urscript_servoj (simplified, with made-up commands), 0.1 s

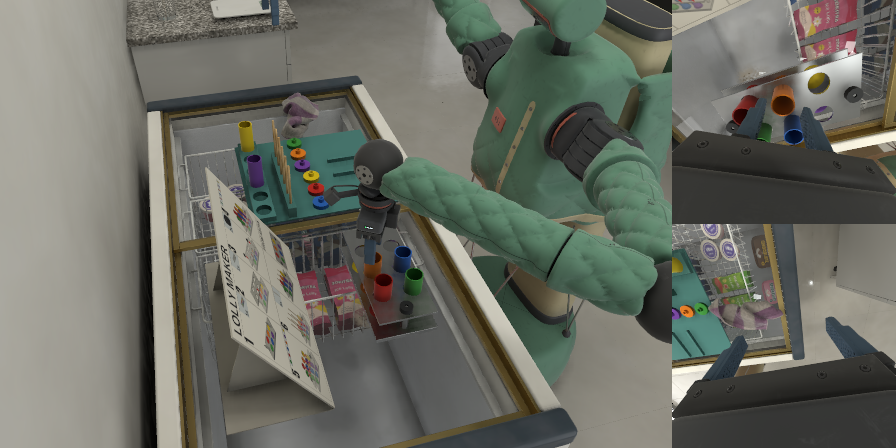R joints -11 117 24 103 119 -94 23, 632 -554 273, 0 0 -100, 0 -100 0, 110. L joints 115 61 -102 121 -75 92 -156, 639 289 113, 0 0 -100, -57 -82 0, 48. Torso joints 474. Base. Camera 967 1026 906, -24 -70 -67, -95 32 0
right: servoj([-0.1878, 2.0462, 0.4139, 1.8064, 2.0710, -1.6365, 0.3973])
right: rq_move(0)
left: servoj([2.0017, 1.0632, -1.7883, 2.1068, -1.3166, 1.5995, -2.7199])
left: rq_move(143)
set_torso([0.474])
set_base([0.000, 0.000, 0.0000])

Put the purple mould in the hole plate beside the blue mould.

right: servoj([-0.1888, 2.0466, 0.4142, 1.8056, 2.0712, -1.6360, 0.3968])
left: servoj([2.0343, 1.0053, -1.7444, 2.0593, -1.2551, 1.6471, -2.7010])
set_base([0.000, 0.000, -0.0004])
